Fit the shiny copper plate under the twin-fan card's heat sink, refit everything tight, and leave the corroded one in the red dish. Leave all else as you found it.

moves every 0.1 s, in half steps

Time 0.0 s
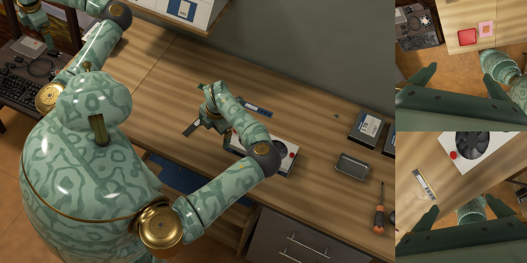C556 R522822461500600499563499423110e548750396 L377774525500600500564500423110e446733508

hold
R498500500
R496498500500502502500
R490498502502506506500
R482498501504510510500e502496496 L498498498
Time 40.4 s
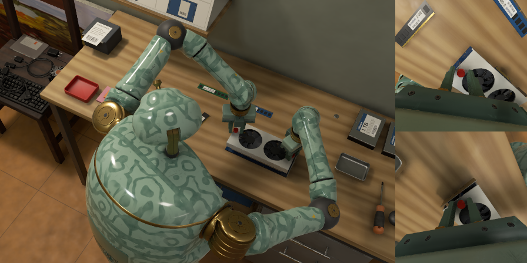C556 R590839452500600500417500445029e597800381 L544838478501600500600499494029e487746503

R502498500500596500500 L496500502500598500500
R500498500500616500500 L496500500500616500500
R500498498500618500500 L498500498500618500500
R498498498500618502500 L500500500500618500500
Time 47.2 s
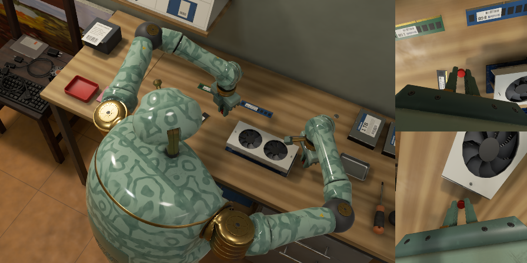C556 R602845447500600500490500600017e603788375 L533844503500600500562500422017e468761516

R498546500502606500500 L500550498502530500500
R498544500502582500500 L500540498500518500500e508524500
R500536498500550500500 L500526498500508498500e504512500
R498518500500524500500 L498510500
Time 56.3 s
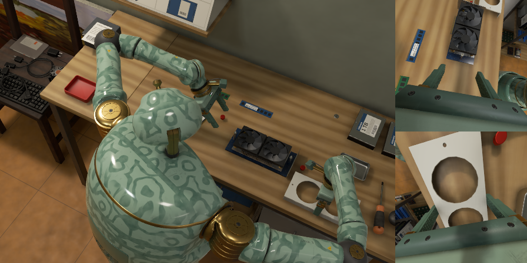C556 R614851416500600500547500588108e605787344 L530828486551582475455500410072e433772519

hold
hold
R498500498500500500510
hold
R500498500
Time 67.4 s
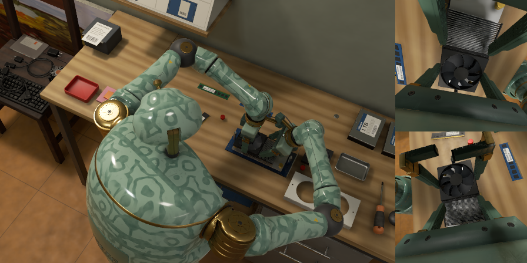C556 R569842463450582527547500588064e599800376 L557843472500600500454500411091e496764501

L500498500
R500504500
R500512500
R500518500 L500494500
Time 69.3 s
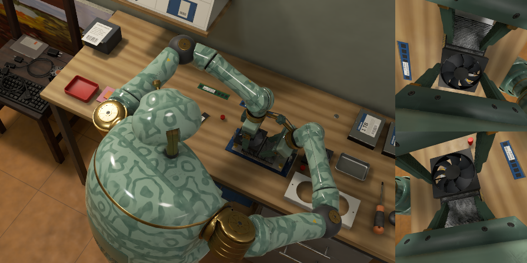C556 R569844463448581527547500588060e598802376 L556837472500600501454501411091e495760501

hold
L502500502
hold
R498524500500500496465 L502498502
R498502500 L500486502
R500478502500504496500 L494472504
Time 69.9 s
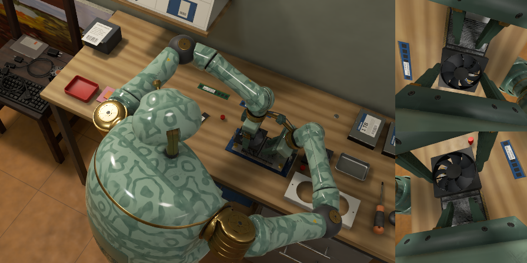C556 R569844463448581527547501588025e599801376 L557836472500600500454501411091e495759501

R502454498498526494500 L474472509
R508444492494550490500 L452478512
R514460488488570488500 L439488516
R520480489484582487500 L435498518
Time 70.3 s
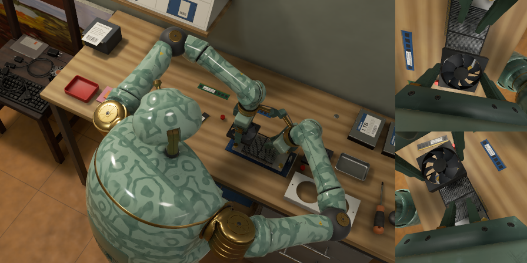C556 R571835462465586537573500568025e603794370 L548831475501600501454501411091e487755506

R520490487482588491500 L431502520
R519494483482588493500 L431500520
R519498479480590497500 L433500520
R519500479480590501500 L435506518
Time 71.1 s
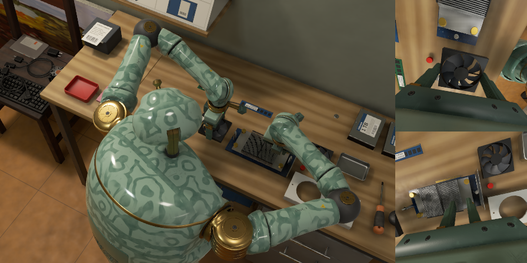C556 R579834454513597520583500444025e604775377 L525838481500600500454501411091e467758516

R509504476485590515500 L498548498
R507506478487590518500 L498548498498500500500
R505512478491588520500 L498540500
R505520480495586520500 L500532500500500500500
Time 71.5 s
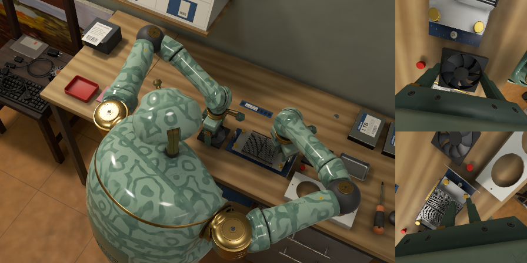C556 R581835449508600503530500405025e602769380 L524849481500600500454500411091e469765516

R505532484497568516500 L500524498
R502540490500544510500 L500518498
R498528496500522504500
hold
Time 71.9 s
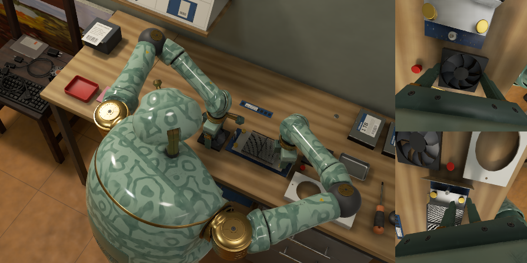C556 R582842447500600500493500400025e603772379 L525852481500600500454500411091e470767516

hold
hold
L500498500500500500500
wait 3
L498500498500500500514
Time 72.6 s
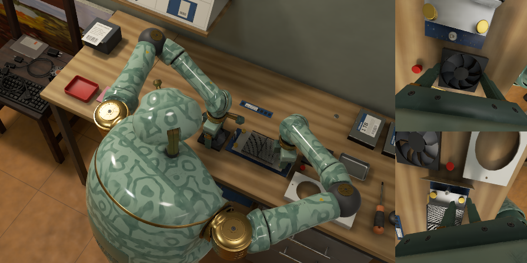C556 R582842447500600500493500400025e603772379 L525852481500600501454500411091e470767516

R500500498
hold
L500498500
hold
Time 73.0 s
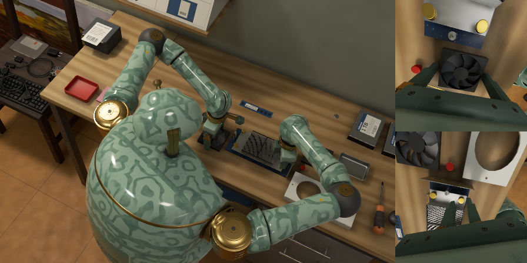C556 R582843446500600500493500400025e603772379 L525852481500600501454500411105e470767516

L500480500
R500502500 L498456500
R498506500 L498436500500504500500
R498506498 L502428500500510500500
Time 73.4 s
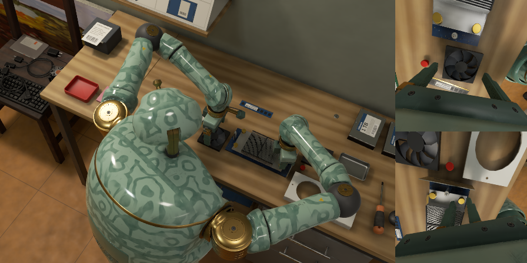C556 R582844447500600500493500400025e603772379 L525842481500600500452501412105e468762516

R500506498 L512440500500540500500
R500506498 L522456501498578500500
R498506500 L528476501498602500500
R498504500 L532490503500608500500
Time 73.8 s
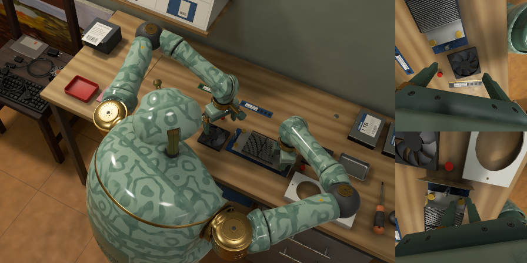C556 R582845446500600500493500400025e603773379 L530834482500600500411500455105e468760516

R500504500 L532498503500608500500
R500504498 L532502501500610498500
R500504500 L532504501500610498500
R500504500 L532504503500612498500
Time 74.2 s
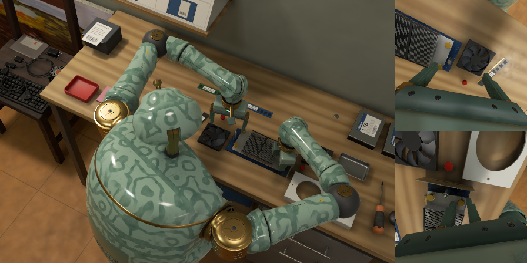C556 R582846446500600500493500400025e603774379 L537834482500600500406500535105e473768515

R498504500 L530504503500610498500
R498504498 L530504501500608498500
R498504498 L530504501500608498500
R500504500 L532504501500610498500
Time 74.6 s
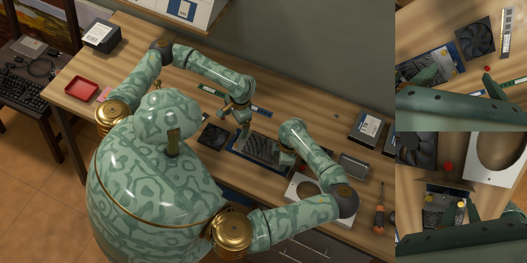C556 R582847446500600500493500400025e603774379 L543835483500600500463500593105e478776513

R500504500 L532502503500610498500
R500504500 L532502503500612500500
R500504498 L530504503500610500500e523528485
L530504501500606498500e521526485
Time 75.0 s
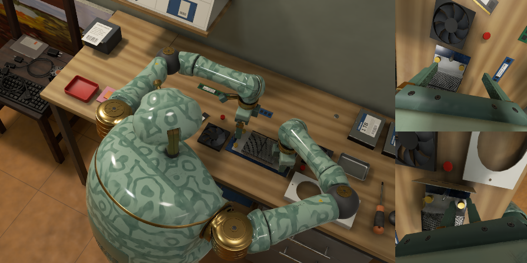C556 R582848446500600500493500400025e603775379 L550836484499600500543500590105e483783510

R498500500 L522502501500576498500
R498500500 L508500500500532498500
hold
hold
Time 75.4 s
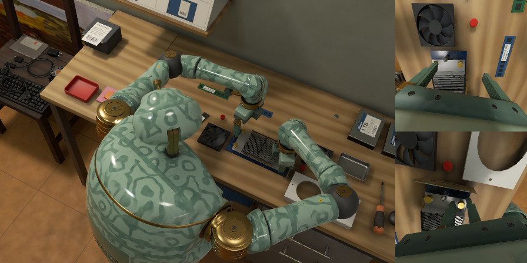C556 R582849446500600500493500400025e603775379 L552836485500600500564500577105e485786509

hold
hold
L498498498
L496496496
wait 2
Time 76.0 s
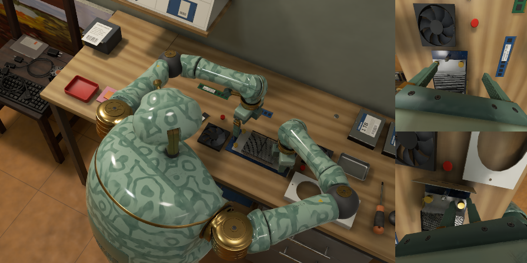C556 R582849446500600500493500400025e603775379 L552836484500600500564500577105e484786509

hold
L500500500500500500460
L500500500500500500460
L498500498500500500460
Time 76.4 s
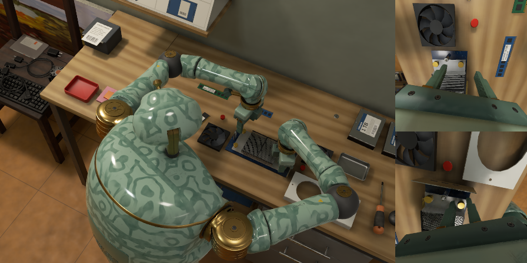C556 R582849446500600500493500400025e603775379 L552836484500600500564500577050e485786509

L498498498500500500460
hold
hold
L500504500
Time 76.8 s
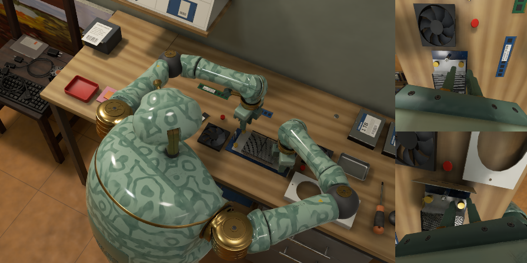C556 R582849446500600500493500400025e603775379 L552836484500600500564500577025e485786509

L498518500
L498532500
L498536500
L498534500
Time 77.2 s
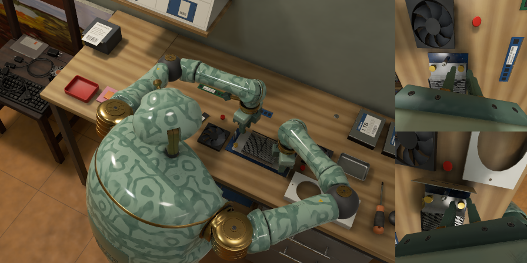C556 R582849446500600500493500400025e603775379 L552843484500600500564500577025e484790508

L498530500
L498522500
L498510498
L500502498
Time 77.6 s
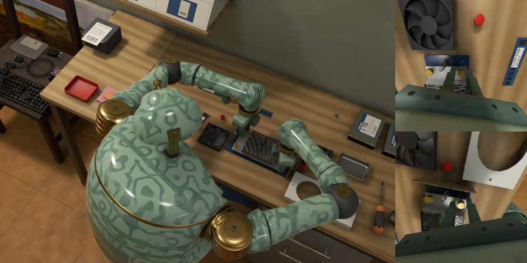C556 R582849446500600500493500400025e603775379 L552847484500600500564500577025e484793508

hold
hold
R500498500500500500482 L498498500500500500483
hold
hold
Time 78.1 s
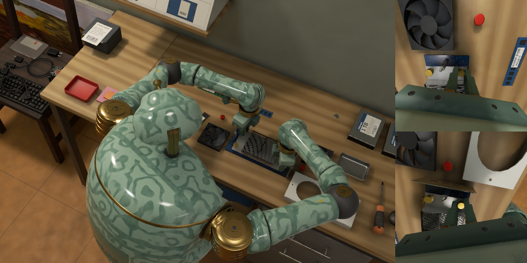C556 R582848446500600500493500400015e603775379 L552847484500600500564500577015e484793508

hold
R498498500500494500500 L500500500500494500500
R498498500500476500500 L500500500500476500500
R498498500500456500500 L500500500500456500500
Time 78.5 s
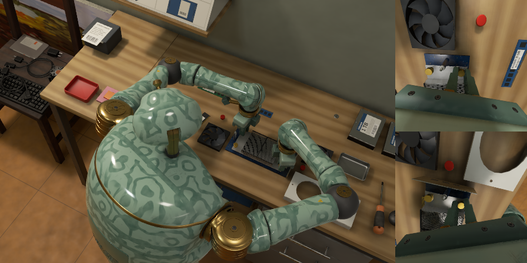C556 R582848446500600500501500400014e603776379 L552847484500600500558500581014e484793508

R498498500500440500500 L500500500500440500500
R498498500500426500500 L500500500500426500500
R500498500500406500500 L500500500500404502500
R500498498500390500500 L498500500500388502500
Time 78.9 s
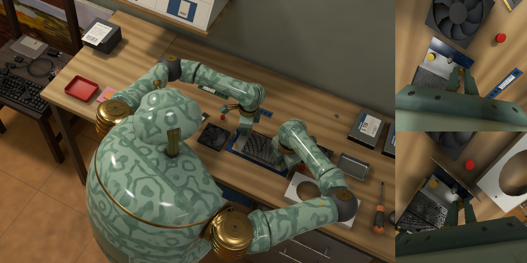C556 R582848446500600500554500416014e603779378 L552847484500600500505500600014e484789508

R500498498500382500500 L498500500500382502500
R500498498500380500500 L498500500500382502500
R500498498500380500500 L498500500500382502500
R500498498500382500500 L498500500500382502500
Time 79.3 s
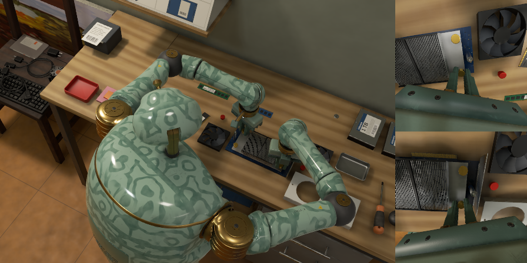C556 R582848446500600500599500489014e603784377 L552847484500600500426500567014e484784509

R500498498500380500500 L498500498502380502500
R500498498500382498500 L498500498502380502500
R500498498500380498500 L498500498500380502500
R502498498500380498500 L498500498500380502500
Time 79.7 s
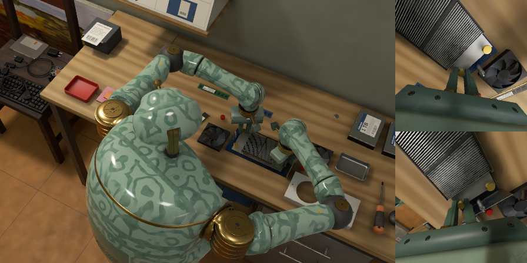C556 R582848446500600500571500571014e602789377 L552847484501600500401501484014e485778509

R502498498500380498500 L498500498500380502500e510466494
R502498498500382498500 L498502500500382502500
R502498500500382498500 L498502500500382502500
R502498500500382498500 L498502500500382502500
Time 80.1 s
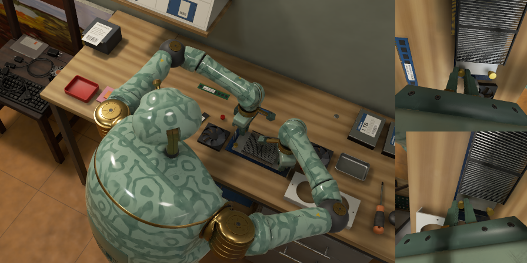C556 R582848446500600500488500599014e601794376 L552847484501600500452501412014e487771508

R502498500502382498500e494530496 L498502500500382502500
R502498500502380498500 L498502500500380502500
R502498500500380498500 L498502500500380502500
R502498500500382498500 L498502500500382502500e515464485
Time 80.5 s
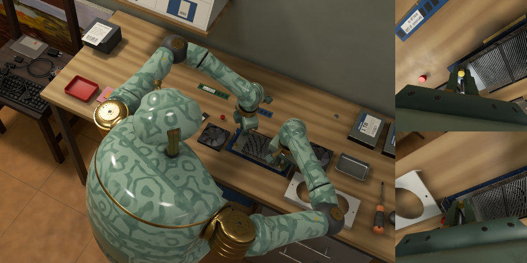C556 R582848446500600500415500553014e599799376 L552847484501600500538500408014e489765507

R502498498500382500500 L498502502500382502500
R502498498500396500500 L498502502500396502500
R500498500500442498500 L498502502500442502500
hold
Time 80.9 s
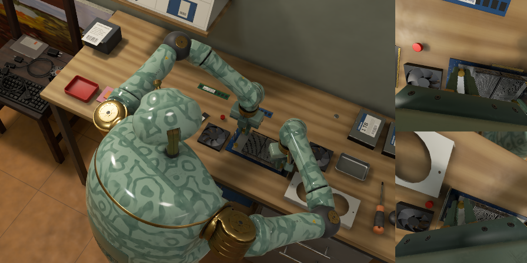C556 R582848446500600500401500485014e598803376 L552847484501600500589499454014e491759504

R500498500500498500500 L498502502502498502500
hold
hold
L500500500500500500500
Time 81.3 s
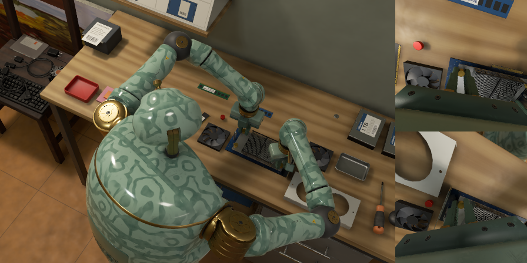C556 R582848446500600500401500484014e598803376 L552847484500600500590500455014e491759504

hold
hold
hold
L500500500500500500500
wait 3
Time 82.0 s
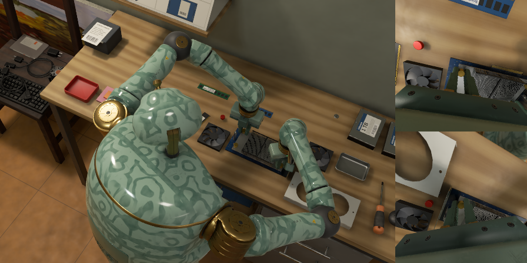C556 R582848446500600500401500484014e598803376 L552847484500600500590500456014e491759504

R500498500500550500510 L498500500500552500510
R500498500500600500500 L498502502500604500500
R500498500500618500500 L498502502500620500500
R500498500500620500500 L500500500500620500500
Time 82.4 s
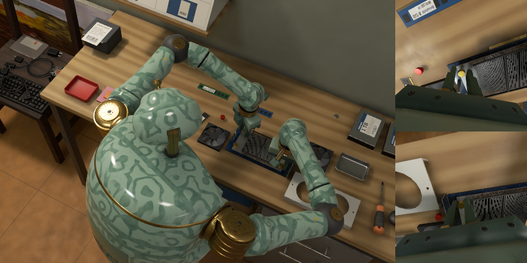C556 R582848446500600500414500551014e599799376 L552847484500600500539500408024e489765506

R500498500500620500500 L500498500500618500500
R500498498500620500500e506482498 L500500500498618498500e492526508
R498500498500620500500 L500500498498618498500
R498500500500620500500 L500498498500620498500
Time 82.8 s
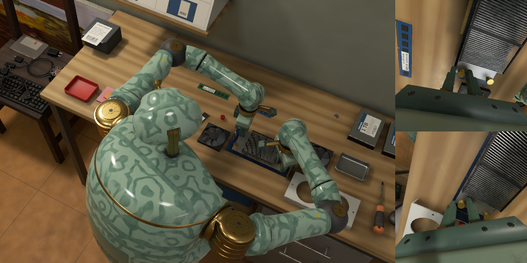C556 R582848446500600500487500599024e601794376 L552847484500600500453500412024e487771508

R500500500500616502500 L498498498500618500500
R500498498502620502500 L498500500500620500500
R498498498500620500500 L500500500500620498500
R498498500500618500500 L500498498500618498500
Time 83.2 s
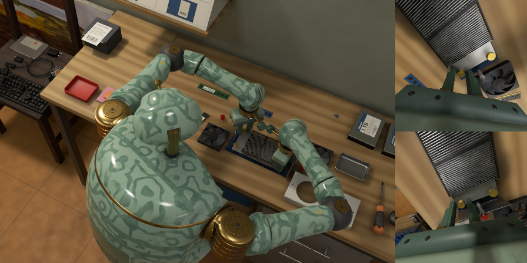C556 R582848446500600500570500572024e602789376 L552847484500600500401500483024e486778509

R500498500500620500500 L500498500500618498500
R500498498500618502500 L500498500500618500500
R500498500500618502500 L500500498500618500500
R498500500500618500500 L500500498500618498500e496520500
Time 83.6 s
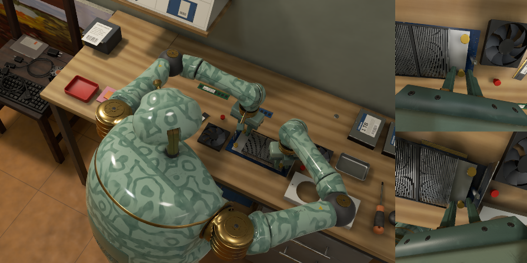C556 R582848446500600500599500490024e603784377 L552847484500600500425500566024e485784509

R498500500500618500500 L500498500500618498500
R498498500500618502500 L500498498500618500500
R498498498500618502500 L500498498498618500500
R498498498500618500500 L498500498498620498500
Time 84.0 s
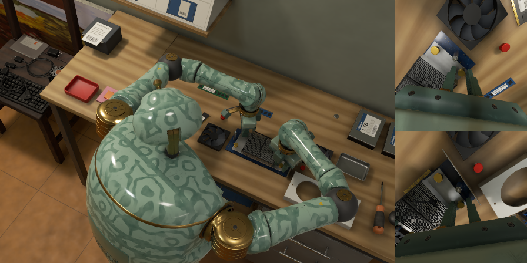C556 R582848446500600500555500416024e603778378 L552847484500600500505500600024e484789508

R500498500500618500500e500482504 L498500500500618498500
R500498500500612500500 L500498500500610498500
R500500498500570500500 L500498498500570500500
L498500498500524500500
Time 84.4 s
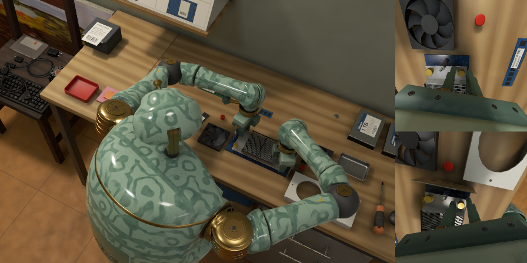C556 R582848446500600500494500400024e603775379 L552847484500600500564500577024e484793508

hold
R498498500500500500500
hold
L500498500
R500500498500492500487 L500498500500492500486
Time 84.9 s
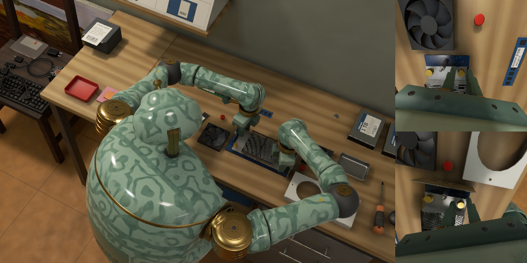C556 R582848446500600500494500400022e603774379 L552847484500600500563500577024e484794508

R500500498500450500500 L500498500500450500500
R500500498500406500500 L498500500502406500500
R500500500500384500500 L498500500502384502500
R500500500500382500500 L498500500500382502500
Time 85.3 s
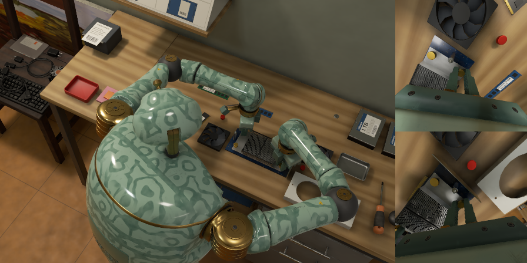C556 R582848446500600500559500420015e603778379 L552847484500600500499500600015e484790508

R500500500500380500500 L498500500500380500500
R500500500500382500500 L498500500500382502500
R500500500500382500500 L498500500500382502500
R500500500500382498500 L498500498500382502500
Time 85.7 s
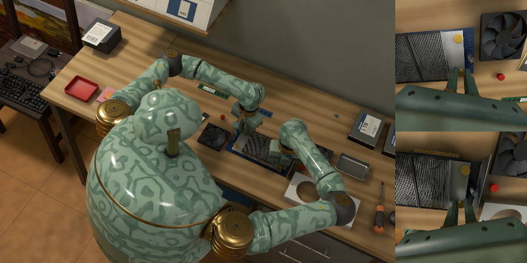C556 R582848446500600500600500495015e603783378 L552847484500600500422500562015e484785509

R500500500502380498500 L498500498502380502500
R500500500500380500500 L498500498502380502500
R500500500500380500500 L498500498500380502500e506466498
R500500500500382500500 L498500500500382502500
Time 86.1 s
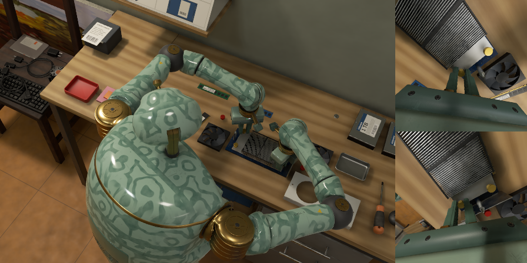C556 R582848446500600500565500576015e602788377 L552847484500600500403500477015e486778509

R500500500502382500500 L498500500500382502500
R500500500502382498500 L498500500500382502500
R500500500500380498500 L498500500500380502500
R500498500500380498500 L498502500502382502500
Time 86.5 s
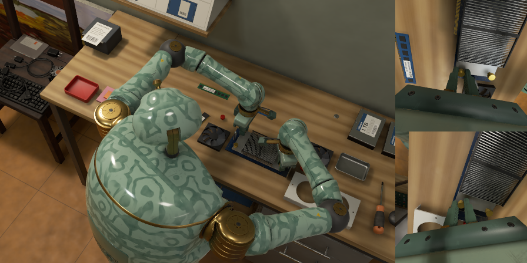C556 R582848446500600500482500598015e601793376 L552847484500600500457500410015e487772509

R500500498500382500500e492530498 L498502500502382502500
R500500498500380500500 L498502500500380502500
R500500498500380498500 L498502500500380502500
R500498498500382498500 L498502502502382502500e510466488
